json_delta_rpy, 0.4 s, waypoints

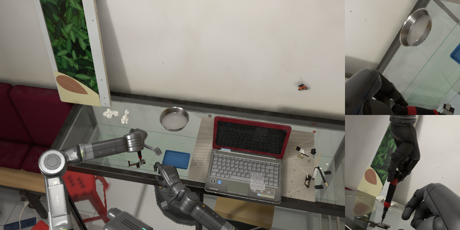R 497 61 46, 38 72 -57, 62 26 74, 6, tips 17 32 106, 18 62 107, 7 44 75, -10 40 66, -21 39 60. L 567 151 123, 4 31 -95, -100 8 -2, 3, tips 15 -34 124, 16 -59 125, 7 -45 63, -10 -43 56, -22 -42 51. Camera -336 -265 1422, 64 18 -75, 21 -98 -5

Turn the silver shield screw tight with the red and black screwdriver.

{"right": {"position": {"x": 0.2, "y": 0.0, "z": 0.2}, "thumb": {"thumb_x": 0.0, "thumb_y": -0.2, "thumb_z": 0.1}, "index": {"index_x": 0.0, "index_y": 0.1, "index_z": 0.0}, "middle": {"middle_x": 0.0, "middle_y": 0.0, "middle_z": 0.1}, "ring": {"ring_x": 0.0, "ring_y": 0.0, "ring_z": 0.1}, "little": {"little_x": 0.7, "little_y": 0.0, "little_z": -0.8}}, "left": {"position": {"x": 1.6, "y": -1.5, "z": -2.2}, "rotation": {"roll": -0.2, "pitch": 0.2, "yaw": -32.7}, "grip": 0.00, "thumb": {"thumb_x": 1.8, "thumb_y": -11.9, "thumb_z": -3.9}, "index": {"index_x": 2.0, "index_y": 13.6, "index_z": -4.9}, "middle": {"middle_x": 0.0, "middle_y": -0.3, "middle_z": -0.4}, "ring": {"ring_x": -0.1, "ring_y": -0.1, "ring_z": -0.2}, "little": {"little_x": 0.3, "little_y": -0.1, "little_z": -0.1}}}
